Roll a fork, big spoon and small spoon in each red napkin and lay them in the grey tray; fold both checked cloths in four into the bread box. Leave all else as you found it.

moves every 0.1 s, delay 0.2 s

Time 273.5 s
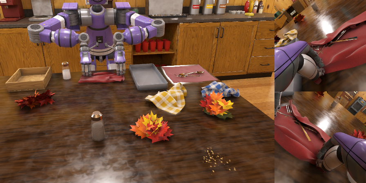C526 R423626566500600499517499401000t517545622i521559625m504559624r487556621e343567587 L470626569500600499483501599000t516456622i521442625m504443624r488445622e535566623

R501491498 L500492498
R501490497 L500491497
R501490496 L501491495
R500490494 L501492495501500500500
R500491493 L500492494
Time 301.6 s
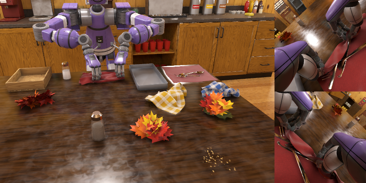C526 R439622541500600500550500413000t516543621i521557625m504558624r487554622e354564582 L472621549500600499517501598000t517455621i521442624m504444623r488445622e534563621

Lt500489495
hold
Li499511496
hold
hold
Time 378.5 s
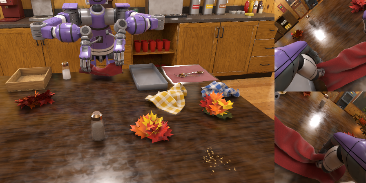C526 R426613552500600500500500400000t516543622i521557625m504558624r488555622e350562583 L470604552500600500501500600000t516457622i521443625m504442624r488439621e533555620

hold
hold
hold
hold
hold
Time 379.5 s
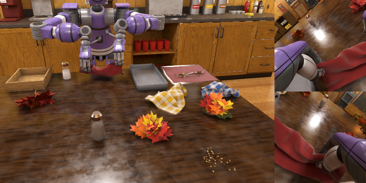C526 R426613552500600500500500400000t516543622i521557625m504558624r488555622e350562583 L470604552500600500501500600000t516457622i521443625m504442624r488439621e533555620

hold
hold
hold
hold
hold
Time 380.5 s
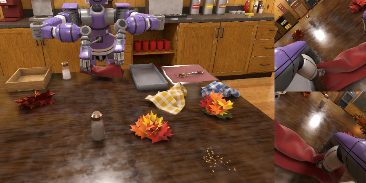C526 R426613552500600500500500400000t516543622i521557625m504558624r488554622e350562583 L470604552500600500501500600000t516457622i521443625m504442624r488439621e533555620

hold
hold
hold
hold
hold
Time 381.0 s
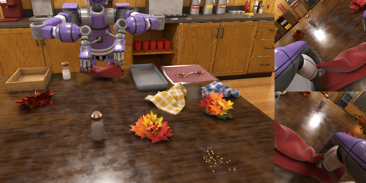C526 R426613552500600500500500400000t516543622i521557625m504558624r488554622e350562583 L470604552500600500501500600000t516457622i521443625m504442624r488439621e533555620

hold
R500499500 L500498500
R500497500 L500497500
R500494500 L500494500
R500491500 L500492500
R500489500 L500490500
R500488500 L500489500
R500487500 L500489500
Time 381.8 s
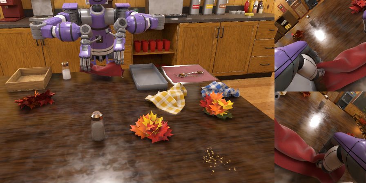C526 R426611552500600500500500400000t516543622i521557625m504558624r488554622e350561583 L470602552500600500501500600000t516457622i521443625m504442624r488439621e533555620

R500488500 L500490500
R500489500 L500490500e499492499
R499490500 L500491500
R499493500 L500494500
R500496500 L500496499
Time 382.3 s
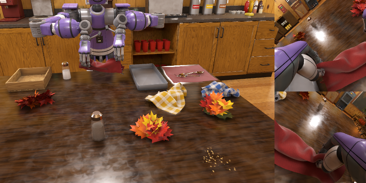C526 R426605552500600500500500400000t516543622i521557625m504558624r488554622e350559583 L470596552500600500501500600000t516457622i521443625m504442624r488439621e533552619

R501498500
L500499500
hold
hold
hold
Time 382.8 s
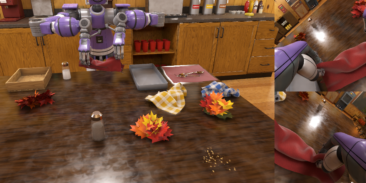C526 R426603552500600500500500400000t516543622i521557625m504558624r488554622e350558583 L470594552500600500501500600000t516457622i521443625m504442624r488439621e533551619

hold
hold
B500500501
B500500502
B501499502
B501499503
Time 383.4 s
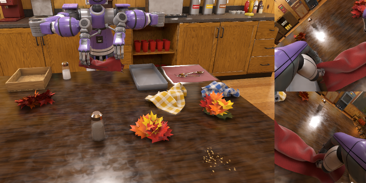C526 R426603552500600500500500400000t516543622i521557625m504558624r488554622e350558582 L470594552500600500501500600000t516457622i521443625m504442624r488439621e533551619

B501499504
B500499504
B500499505
B501499505
B501498506
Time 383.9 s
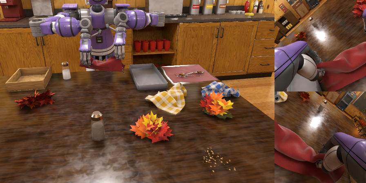C526 R427603552500600500501500400000t516543622i521557625m504558624r488554622e351558581 L472594552500600500499500600000t516457622i521443625m504442624r488439621e534551620

B501498507
B501498507
B502498507
B502498508
B501498509
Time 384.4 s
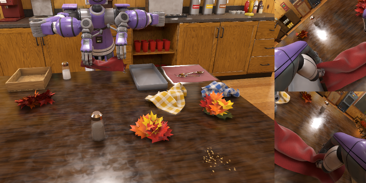C526 R430603551500600500504500400000t516543622i521557625m504558624r488554622e353558579 L474594553500600500497500600000t516457622i521443625m504442624r488439621e534551622

B501498508
B501498508
B502498509
B502498509
B502498509
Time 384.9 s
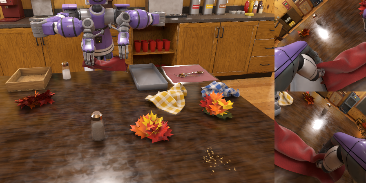C526 R433603551500600500506500400000t516543622i521557625m504558624r488554622e355558576 L477594553500600500494500600000t516457622i521443625m504442624r488439621e535551625

B501498509
B501497510
B502497509
B502498509
B502498509
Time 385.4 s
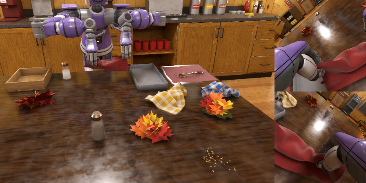C526 R436603550500600500510500400000t516543622i521557625m504558624r488554622e358558573 L480594554500600500491500600000t516457622i521443625m504442624r488439621e536551628

B501498509
B501498508
B501498508
B502498508
B502498507
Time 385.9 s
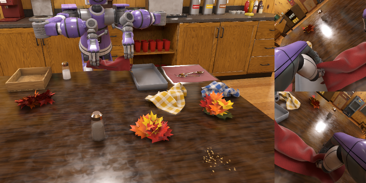C526 R440603549500600500513500401000t516543622i521557625m504558624r488554622e361558570 L483594555500600500487500599000t516457622i521443625m504442624r488439621e537551630

B501498506
B501499506
B501499506
B501499506
B500499505
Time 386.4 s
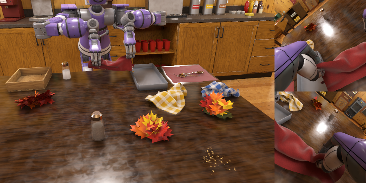C526 R442603549500600500516500401000t516543622i521557625m504558624r488554622e363558567 L486594556500600500485500599000t516457622i521443625m504442624r488439621e538551632

B500499504
B501499503
B501499503
hold
hold
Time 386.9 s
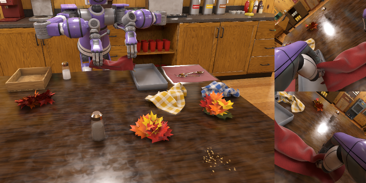C526 R444603549500600500517500402000t516543622i521557625m504558624r488554622e364558566 L488594557500600500483500599000t516457622i521443625m504442624r488439621e538551634

B500500501
hold
B501499503
B501498505
B501498507
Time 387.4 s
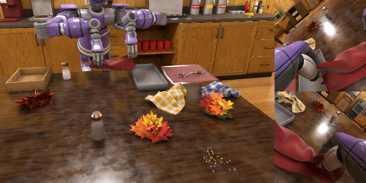C526 R445603549500600500518500402000t516543622i521557625m504558624r488554622e365558565 L488594557500600500483500598000t516457622i521443625m504442624r488439621e538551634

B501498509
B502497511
B503497513
B503496515
B503496516
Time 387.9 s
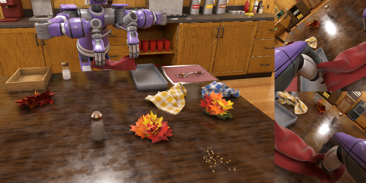C526 R448603549500600500521500402000t516543622i521557625m504558624r488554622e367558563 L491594558500600500480500598000t516457622i521443625m504442624r488439621e539551637

B502496517
Rt500505499 B503496517
B503496518
B503496517
Ri499495498m501498500r500499500 B503496516
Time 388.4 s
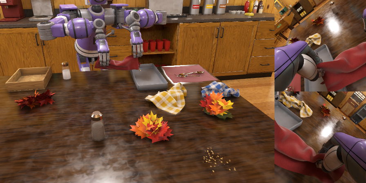C526 R454603548500600500526500404000t516543622i521557625m504558624r488554622e373558558 L496594560500600500474500597000t516457622i521443625m504442624r488439621e540551642

Rt501505498 B503496516
Ri499494498 L500500500 B503496515
Rt501506498r500499500 B502496514
B502497512
B502498510
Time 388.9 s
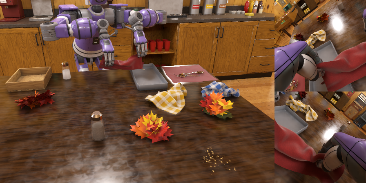C526 R460603548500600500532500405000t515543622i521557625m504557625r488554622e379558553 L502594563500600500468500595000t516457622i521443625m504442624r488439621e540551647

B501498508
B501498506
B500499503
B500500502
B500500502
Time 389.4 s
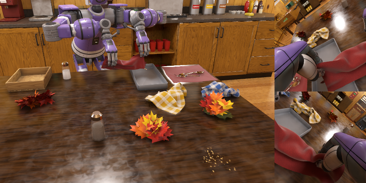C526 R464603549500600500535500406000t515543623i521557625m505557625r488553622e382558550 L505594564500600500465500594000t516457622i521443625m504442624r488439621e540551650

B501499504
B501498506
B502498509
B502497511
B502497512
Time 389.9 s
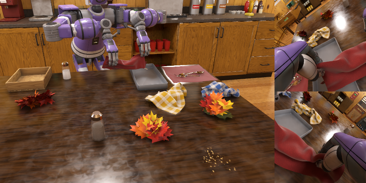C526 R465603549500600500537500407000t515543623i521557625m505557625r488553622e383558550 L506594565500600500464500593000t516457622i521443625m504442624r488439621e540551651

B502496514
B503496516
B503496517
B503496517
B503496517
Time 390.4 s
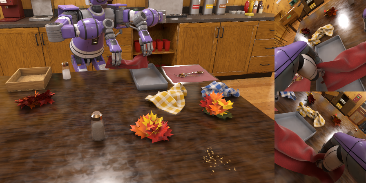C526 R470603550500600500541500409000t515543623i521557625m505557625r488553622e389558546 L510594568500600500459500591000t516457622i521443625m504442624r488439621e540551655

B503496517
B503496517
B503496516
B503496515
B502496514
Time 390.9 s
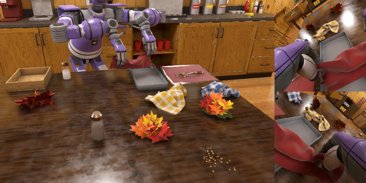C526 R477603551500600500547500412000t515543623i521557625m505557625r488553622e396558543 L516594572500600500454500589000t516457622i521443625m504442624r488439621e540551661

B502497512
B502498510
B501498508
B501498506
R499500500500500499500
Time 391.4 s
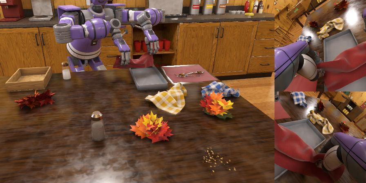C526 R482603552500600500551500414000t515543623i521557625m505557625r488553622e401558540 L520594575500600500450500586000t516457622i521443625m504442624r488439621e540551665

B500500501
B500500503
B501499506
B502498509
B502497511
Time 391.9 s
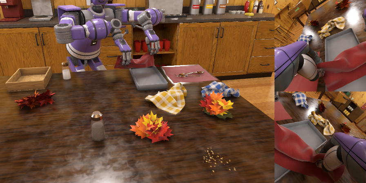C526 R483603553501600500552500415000t515543623i521557625m505557625r488553622e402558539 L521594576500600500448500586000t516457622i521443625m504442624r488439621e540551666

B502496513
B503496515
R500499500 B503496517
B503496517
B503496517
